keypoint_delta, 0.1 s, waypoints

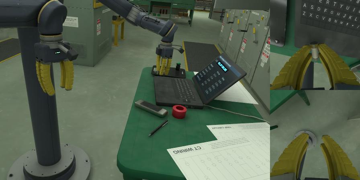R -228 334 651, 5 100 -5, -70 0 -72, 38. L 186 447 1165, -1 100 0, 28 0 -96, 18. Camera 1245, 3 44 90, 100 -7 0

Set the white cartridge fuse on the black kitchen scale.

R500500501497500496504500502 L560495579500499517502499484
